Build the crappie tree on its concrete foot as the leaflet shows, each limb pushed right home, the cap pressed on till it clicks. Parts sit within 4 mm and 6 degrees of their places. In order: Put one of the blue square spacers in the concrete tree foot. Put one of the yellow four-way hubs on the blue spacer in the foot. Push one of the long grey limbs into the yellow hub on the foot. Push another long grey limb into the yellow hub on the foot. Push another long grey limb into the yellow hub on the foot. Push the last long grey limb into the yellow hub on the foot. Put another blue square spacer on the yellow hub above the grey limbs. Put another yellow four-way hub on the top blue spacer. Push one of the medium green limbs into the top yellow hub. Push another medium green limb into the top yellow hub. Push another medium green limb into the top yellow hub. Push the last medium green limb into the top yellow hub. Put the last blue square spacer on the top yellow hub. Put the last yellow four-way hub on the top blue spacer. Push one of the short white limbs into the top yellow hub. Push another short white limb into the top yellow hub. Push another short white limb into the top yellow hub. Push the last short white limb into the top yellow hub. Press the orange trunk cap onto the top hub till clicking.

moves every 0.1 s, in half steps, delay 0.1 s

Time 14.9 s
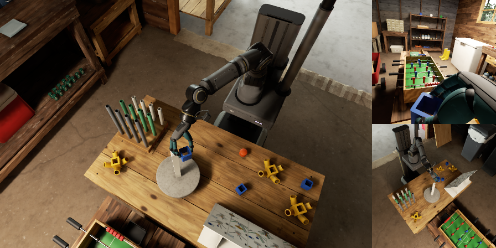C560 R490703337523578441408497460034t515514605i518561606m502560606e565673424

R456498516502516496500
hold
hold
hold
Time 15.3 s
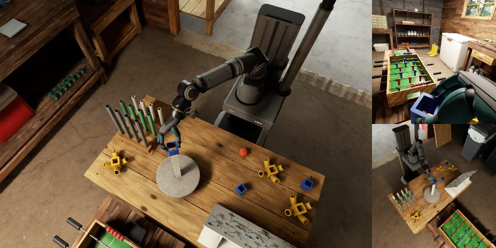C560 R480701341518578440404500471034t515514605i518561606m502560606e561675421

R500500500
hold
R501504503499502502500
R502510505
R502516505
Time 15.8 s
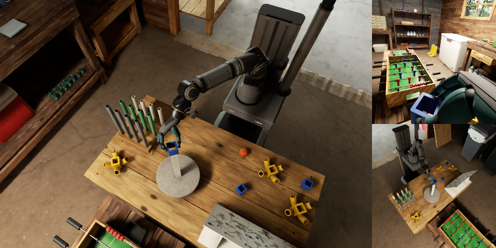C560 R480701341517578440404499472034t515514605i518561606m502560606e562675422

R501522503
R500526500
R500528500
R499528502
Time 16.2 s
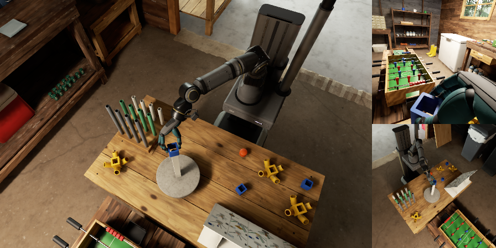C560 R480706342517578439404499472034t515514605i518561606m502560606e563674422

R499530502
R498536499
R498544499
R498562499
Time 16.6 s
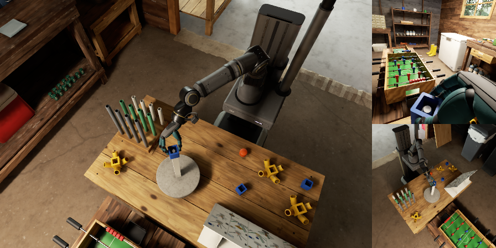C560 R480712342517578439404499472034t515514605i518561606m502560606e563674423

R499578502
R499592502
R500596500
R498598499
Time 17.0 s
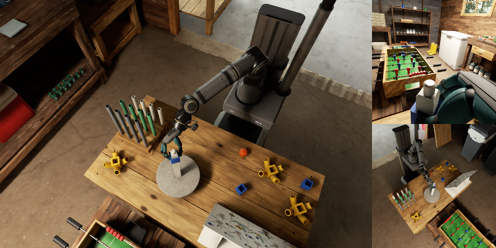C560 R480726342517578439404499472034t515514605i518560606m502560606e561675422

R497598501
R499600502e471518487
R500600500e469522486
R500600500e465526485
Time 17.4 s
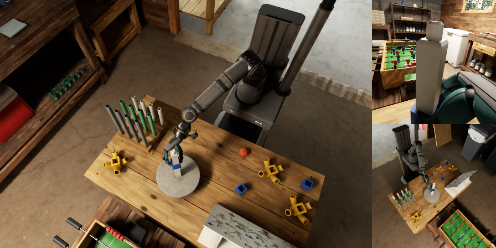C560 R480742342517578439404499472034t515514605i518560606m502560606e557677421

R500598500e463528484
R498598499e466532477
R498596499
R498588499
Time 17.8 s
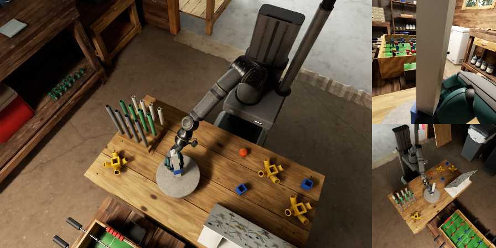C560 R480762342517578439404499472034t515514605i518560606m502560606e550682417

R500576500
R500558500
R499538502
R500520500
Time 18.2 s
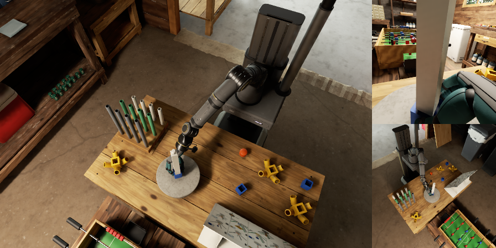C560 R480775342517578439404499472034t515514605i518560606m502560606e547689411

hold
hold
hold
Rt497486499i500509500m500506500
hold
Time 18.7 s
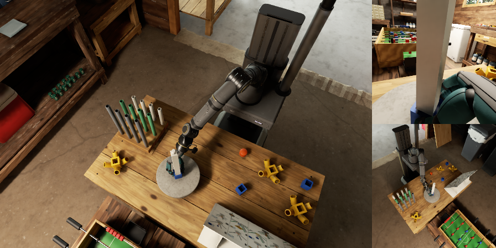C560 R480777342516578439404499472034t515514605i518560606m502560606e547691410

Ri499509501m500507501
Ri500507500m500506500
Rt499501500i500505499m501506499
Rt500504500i500504499m501505499
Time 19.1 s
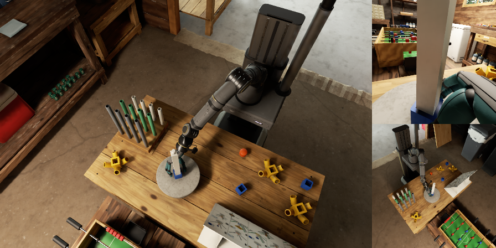C560 R480777342517578439404499472056t512500604i518571607m502568606e547691410

Rm501504499
Rt500503500i500500499
Rt500502500
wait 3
R495480515
R491462531
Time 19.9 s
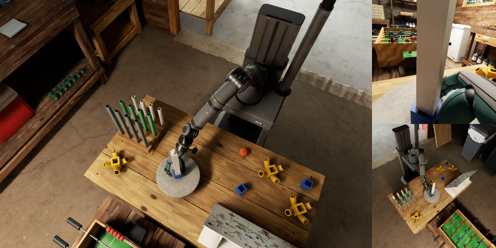C560 R480777342516578439404499472055t512505604i518573605m503573605e547691410

R486450546498500499500
R491454557497498497500
R501464577498494495500
R518472593499492493500
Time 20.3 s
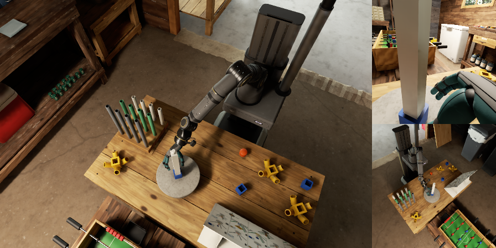C560 R479770349517577439404499472055t512505604i518573605m503573605e548685416

R551478588505490493500
R583480569513490495500
R609484534520490498500
R620486509523492501500
